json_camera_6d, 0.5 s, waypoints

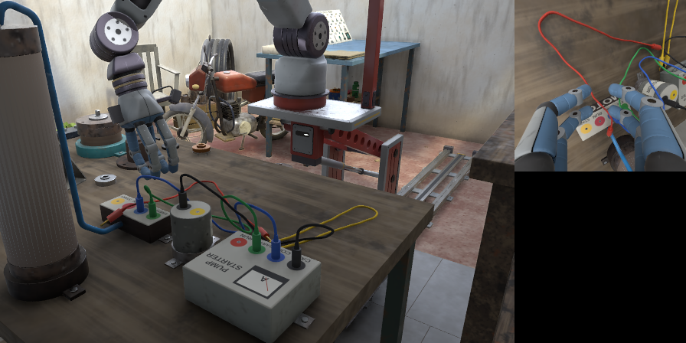R -186 -5 835, 30 94 15, 54 -4 -84, 24, tips 18 -20 146, 18 20 147, -18 20 146, -18 -20 146. Camera 395, -1 -93 -38
{"arm": {"position": [-0.186, -0.005, 0.835], "rotation": [0.787, -0.329, 0.522, 0.541, -0.039, -0.840], "gripper": 0.024, "thumb": [0.018, -0.020, 0.146], "index": [0.018, 0.020, 0.147], "middle": [-0.018, 0.020, 0.146], "ring": [-0.018, -0.020, 0.146]}}

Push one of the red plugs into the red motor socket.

{"arm": {"position": [-0.187, 0.016, 0.844], "rotation": [0.460, -0.338, 0.821, 0.888, 0.158, -0.433], "gripper": 0.024, "thumb": [0.018, -0.020, 0.146], "index": [0.018, 0.020, 0.147], "middle": [-0.018, 0.020, 0.146], "ring": [-0.018, -0.020, 0.146]}}
